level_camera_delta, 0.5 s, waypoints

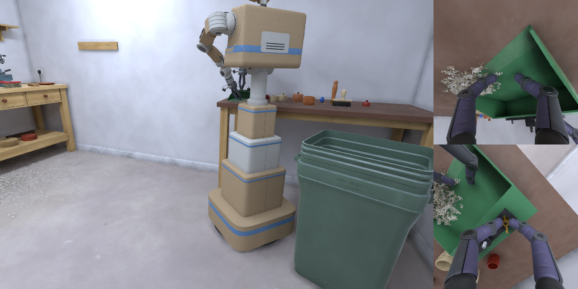R 205 163 1971, -1 100 0, -32 -1 95, 9, tips 0 -13 145, 0 13 146. L 175 237 1847, 47 86 20, -40 0 92, 30, tips 0 24 146, 0 -23 147. Base. Camera 1116, 1 32 95, 100 -2 0

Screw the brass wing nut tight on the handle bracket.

R500483500500442500508t500496500i500505500 L499508499500500501501t500502500i500502501 B500500500
